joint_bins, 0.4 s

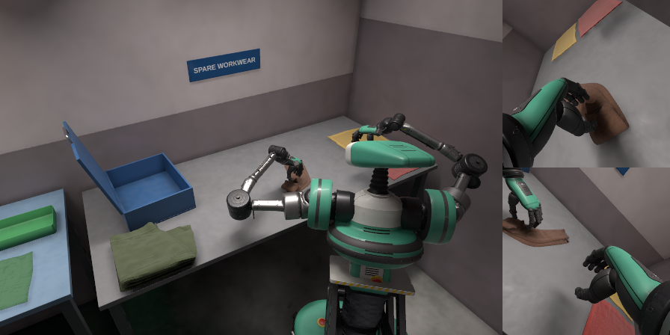R joints 123 35 -73 102 -88 64 -163, 553 37 203, 12 17 -98, 57 79 21, 48, tips 15 15 125, 21 79 126, 4 78 126, -13 79 121, -27 81 109. L joints 122 105 -87 128 103 -64 -14, 451 336 59, 6 0 -100, -80 59 -5, 46, tips 15 -16 124, 21 -77 126, 4 -77 125, -12 -78 122, -28 -80 109. Torso joints 90. Base. Camera -898 207 1003, 81 21 -55, 22 -97 -4

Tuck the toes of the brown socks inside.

128 128 128 128 128 128 128 127 128 128 128 128 128 128 128 128 128 128 128 128 128 128 128 132 145 133 132 140 123 116 122 128 128 128 128 128 128 128 128 128 128 128 128 128 128 128 128 128 128 128
